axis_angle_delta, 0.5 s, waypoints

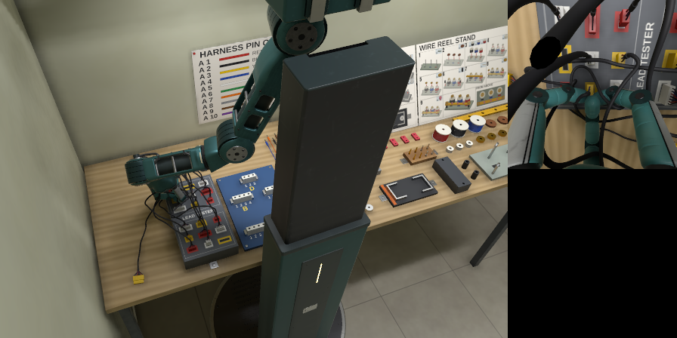R 236 279 839, -1 -21 -98, -86 51 -9, 6, tips 0 -16 140, 8 5 139, 7 -4 125. Base. Camera -630 385 1924, 61 -26 -75, -38 -93 2

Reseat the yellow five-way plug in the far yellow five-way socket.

position: -0.3 -0.2 -1.0; rotation: 0.82 0.33 -0.47 0.7; gripper: 0.5; thumb: 0.0 2.1 -1.7; index: -2.3 -1.3 -2.1; middle: 0.1 -0.1 0.0
base: 0.0 0.0 0.0
